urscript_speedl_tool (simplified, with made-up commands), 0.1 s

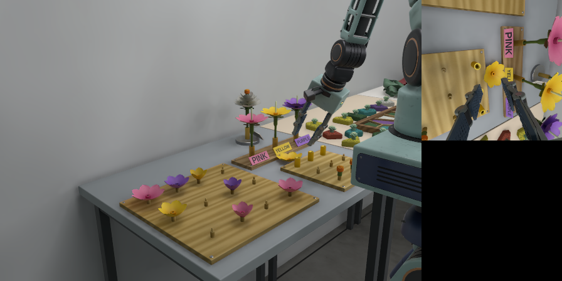R 271 379 1158, -26 88 40, -73 -45 51, 45. Base. Camera 475, -1 32 95, 100 4 0

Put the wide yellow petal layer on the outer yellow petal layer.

speedl(in_tool([0.011, -0.019, 0.099, -0.01, 0.01, 0.27]), a=5)
rq_move(173)
set_base([0.000, 0.000, 0.00])
